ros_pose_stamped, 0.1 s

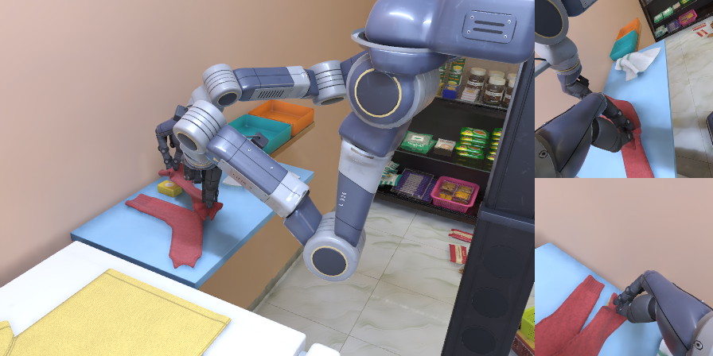R 589 48 90, 4 0 -100, 100 -2 4, 0, tips 14 40 125, 24 49 125, 6 52 126, -10 42 56, -22 42 51. L 432 134 89, 3 -3 -100, -53 85 -4, 0, tips 15 -33 124, 24 -45 124, 5 -45 125, -10 -42 57, -22 -41 51. Base. Camera -77 908 615, 39 -80 -46, -89 -46 5
right_pose: {position: {x: 0.5893, y: 0.0479, z: 0.0896}, orientation: {x: 0.713, y: 0.701, z: 0.014, w: 0.013}}
right_gripper: {position: 0.0000}
right_thumb: {thumb_x: 0.0142, thumb_y: 0.0400, thumb_z: 0.1252}
right_index: {index_x: 0.0239, index_y: 0.0491, index_z: 0.1254}
right_middle: {middle_x: 0.0065, middle_y: 0.0515, middle_z: 0.1257}
right_ring: {ring_x: -0.0104, ring_y: 0.0423, ring_z: 0.0561}
right_little: {little_x: -0.0219, little_y: 0.0421, little_z: 0.0508}
left_pose: {position: {x: 0.4319, y: 0.1343, z: 0.0892}, orientation: {x: -0.277, y: 0.961, z: -0.017, w: 0.010}}
left_gripper: {position: 0.0000}
left_thumb: {thumb_x: 0.0150, thumb_y: -0.0329, thumb_z: 0.1242}
left_index: {index_x: 0.0236, index_y: -0.0450, index_z: 0.1239}
left_middle: {middle_x: 0.0055, middle_y: -0.0449, middle_z: 0.1249}
left_ring: {ring_x: -0.0097, ring_y: -0.0416, ring_z: 0.0567}
left_little: {little_x: -0.0217, little_y: -0.0412, little_z: 0.0512}
base: {forward: 0.0000, left: 0.0000, turn_left: 0.000}

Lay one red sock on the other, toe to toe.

right_pose: {position: {x: 0.5779, y: 0.0827, z: 0.0837}, orientation: {x: 0.713, y: 0.701, z: 0.013, w: 0.013}}
right_gripper: {position: 0.0001}
right_thumb: {thumb_x: 0.0167, thumb_y: 0.0584, thumb_z: 0.1186}
right_index: {index_x: 0.0218, index_y: 0.0415, index_z: 0.1222}
right_middle: {middle_x: 0.0052, middle_y: 0.0441, middle_z: 0.1219}
right_ring: {ring_x: -0.0107, ring_y: 0.0426, ring_z: 0.0559}
right_little: {little_x: -0.0212, little_y: 0.0413, little_z: 0.0514}
left_pose: {position: {x: 0.4210, y: 0.1702, z: 0.0831}, orientation: {x: -0.276, y: 0.961, z: -0.016, w: 0.007}}
left_thumb: {thumb_x: 0.0169, thumb_y: -0.0467, thumb_z: 0.1200}
left_index: {index_x: 0.0211, index_y: -0.0407, index_z: 0.1225}
left_middle: {middle_x: 0.0051, middle_y: -0.0393, middle_z: 0.1221}
left_ring: {ring_x: -0.0107, ring_y: -0.0422, ring_z: 0.0560}
left_little: {little_x: -0.0214, little_y: -0.0412, little_z: 0.0512}
base: {forward: -0.0001, left: -0.0002, turn_left: 0.000}
